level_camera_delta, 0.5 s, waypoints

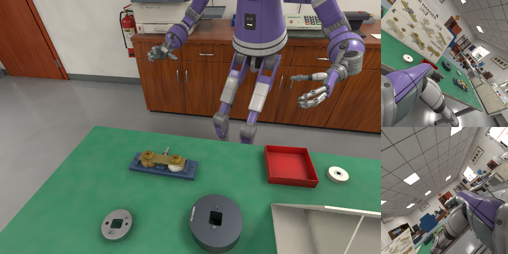R -138 367 953, 50 4 -86, -79 -38 -48, 96, tips 15 -12 123, 21 106 124, 4 106 125, -13 107 122. L 355 373 625, -96 23 14, 10 -17 98, 96, tips 15 12 123, 21 -106 124, 4 -106 125, -13 -107 122. Base. Camera 534, -3 65 76, 100 5 0

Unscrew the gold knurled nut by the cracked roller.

R497501498500500500500 L497501498500500500500 B606488624
